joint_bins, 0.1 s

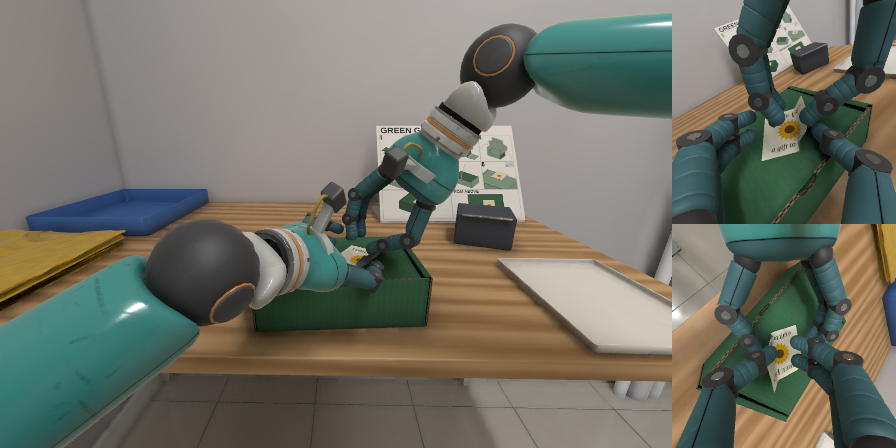R joints 73 43 -55 83 84 -64 -3, 575 -42 120, 23 50 -83, 55 64 54, 14, tips 0 -16 146, 12 15 147, -12 15 147. L joints 35 16 -33 100 3 -41 93, 581 -23 98, 83 -48 -29, -56 -73 -38, 60, tips 0 39 145, 12 -38 147, -12 -38 147. Torso joints 481. Base. Head 0 18. Camera 201 0 260, 95 0 -31, 0 -100 0

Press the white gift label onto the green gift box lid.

128 128 128 128 128 128 128 30 128 128 128 128 128 128 128 128 128 129 128 128 127 129 128 127 125 128 128 128 128 128 128 128 128 128 128 128 128 128 128 128
